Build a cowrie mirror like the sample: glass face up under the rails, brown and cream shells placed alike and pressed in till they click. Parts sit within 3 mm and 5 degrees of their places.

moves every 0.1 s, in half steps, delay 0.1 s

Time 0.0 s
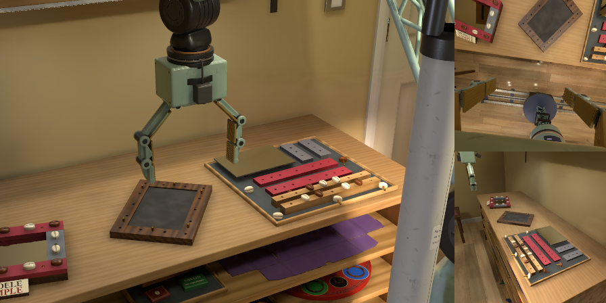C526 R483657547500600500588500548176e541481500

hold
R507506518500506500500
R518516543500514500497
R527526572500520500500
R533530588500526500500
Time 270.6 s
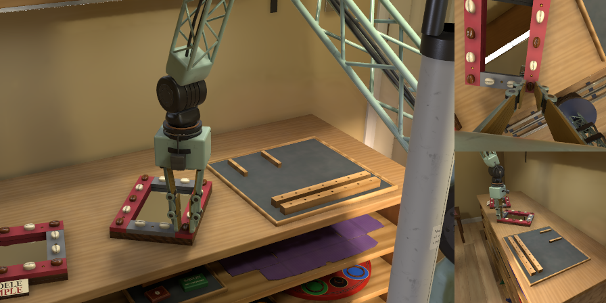C526 R476713590500600500599500484025e513525548

R500484500
R500472500500500500475
R502474499
hold
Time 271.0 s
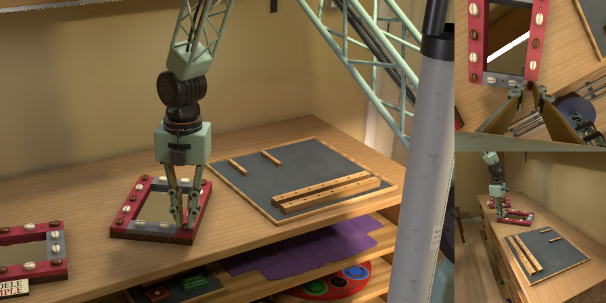C526 R476709590500600500599500484003e515522546

hold
R498502501
R498514501
R500528500
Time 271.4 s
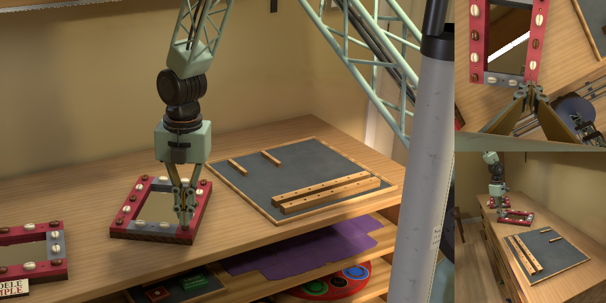C526 R476710590500600500599500484000e515523547

R500536500
R500540500
R500542500
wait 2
R500518500
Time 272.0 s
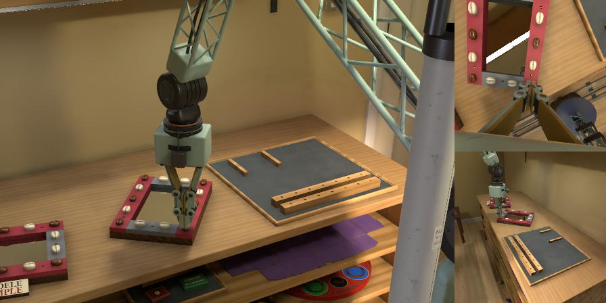C526 R476712590500600500599500484000e514524548

R502494499500500500510
R507472489500500500505
R513452476500500500532
R520448459
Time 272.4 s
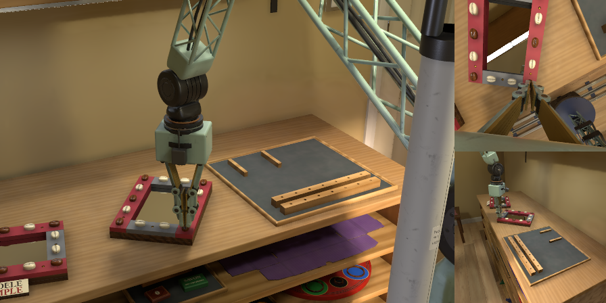C526 R477706588500600500599500484013e517519544

R527454451500500500539
R528454447
R528454447497498500540
R527456448497498500536
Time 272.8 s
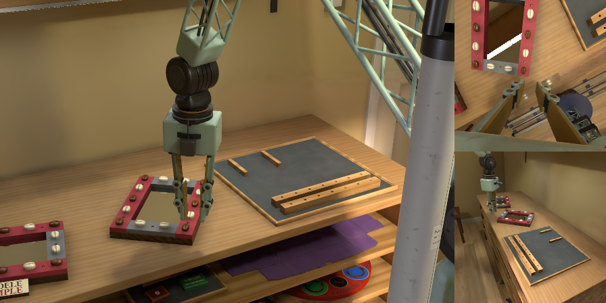C526 R483697577499600501599501484048e522508535

R525458452497500497532
R520460459
R514468470
hold
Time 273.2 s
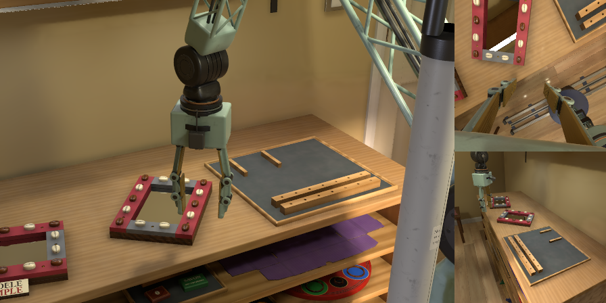C526 R488689569500600501599501484080e527500527

R502500496497500500500
R498508501
R500506500
hold
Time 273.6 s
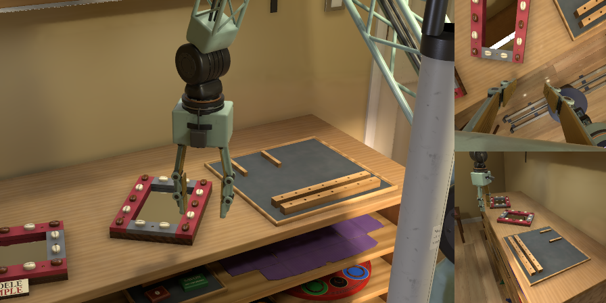C526 R488689568500600500599500484080e527501528

hold
hold
hold
hold
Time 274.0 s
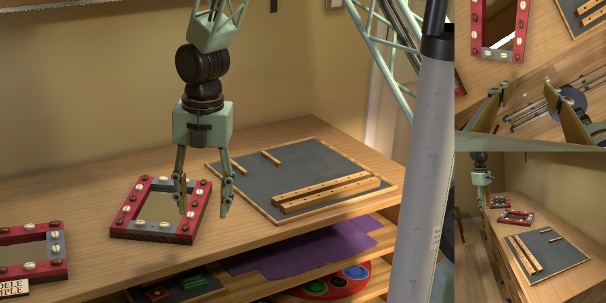C526 R488689568500600500599500484080e527501528

hold
hold
hold
hold
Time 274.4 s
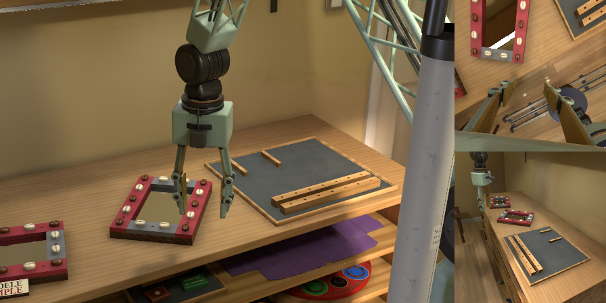C526 R488689568500600500599500484080e527501528

done
